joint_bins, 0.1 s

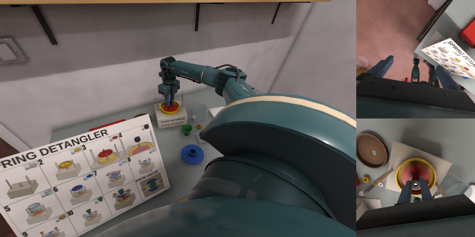R joints 71 62 -71 61 -99 87 4, 508 -521 120, 1 0 -100, -9 -100 0, 22. L joints 132 42 -113 89 -60 98 -137, 464 230 390, 0 0 -100, 0 -100 0, 110. Torso joints 455. Base. Head -51 41. Camera 82 -65 551, 47 -58 -66, -78 -63 0

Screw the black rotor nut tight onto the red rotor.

127 127 130 127 128 129 170 40 128 128 128 128 128 128 128 255 128 128 128 128 128 128
